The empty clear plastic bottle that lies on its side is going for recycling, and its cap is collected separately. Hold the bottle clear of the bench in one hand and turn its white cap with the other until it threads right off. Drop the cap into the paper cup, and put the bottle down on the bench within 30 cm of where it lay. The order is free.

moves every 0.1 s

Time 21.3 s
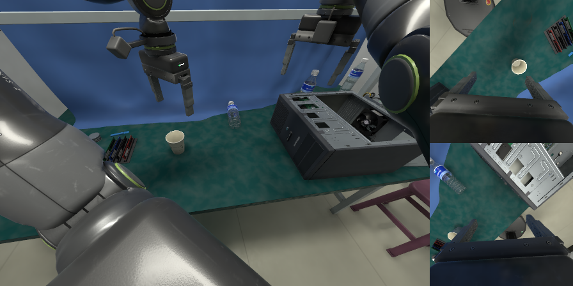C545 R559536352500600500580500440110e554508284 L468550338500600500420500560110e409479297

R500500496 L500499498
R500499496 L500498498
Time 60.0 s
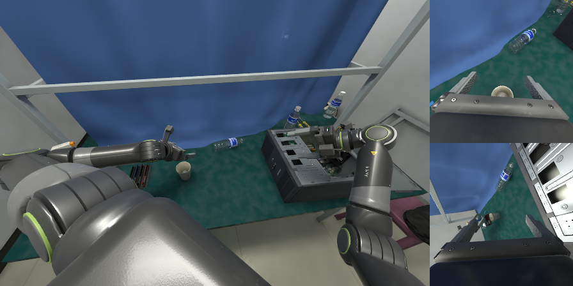C545 R574599347433560544557579479110e586600264 L459627367532569565586507450109e376574303

hold
hold
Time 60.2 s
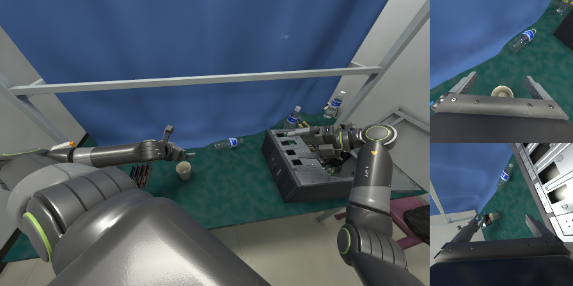C545 R574599347433560544557579479110e586600264 L459627367532569565586507450109e376574303

done
